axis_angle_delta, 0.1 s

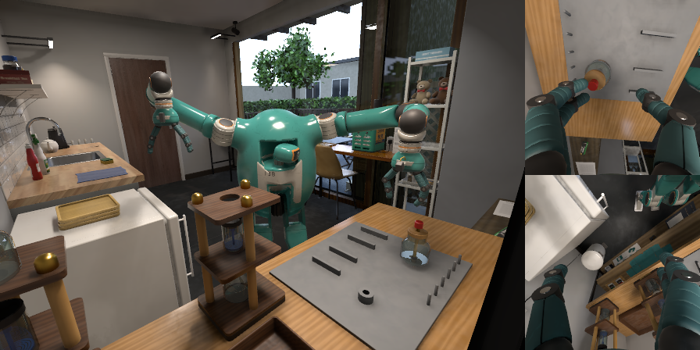R 249 -421 1158, 0 -1 -100, 0 100 -1, 126, tips 0 -75 146, 12 74 147, -12 74 147. L 474 353 1003, 0 0 -100, -77 -63 0, 67, tips 0 43 146, 12 -42 146, -12 -41 147. Base. Camera 1202 -111 1315, -96 3 -28, 5 100 -5

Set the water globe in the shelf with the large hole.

right position: 0.0 0.0 0.0
left position: 1.4 3.6 -2.8; rotation: 0.28 -0.58 0.77 0.7; gripper: 6.8; thumb: 0.0 0.0 0.0; index: 0.0 0.0 0.0; middle: 0.0 0.0 0.0
base: 0.0 0.0 0.0
